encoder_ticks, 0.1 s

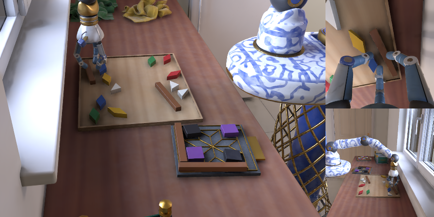R joints 5 71 -34 54 37 64 13, 645 -204 56, 0 1 -100, 67 -75 -1, 36, tips 0 -26 147, 22 13 147, -22 13 147. Torso joints 566. Base. Camera 640 1050 667, -17 -82 -54, -98 18 3
2105,2861,1659,2658,2466,2778,2195,36,0,-26,147,22,13,147,-22,13,147,566,0,0,2048

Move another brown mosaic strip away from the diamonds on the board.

2134,2899,1654,2587,2472,2799,2246,36,0,-25,147,22,13,147,-22,13,147,566,0,0,2048
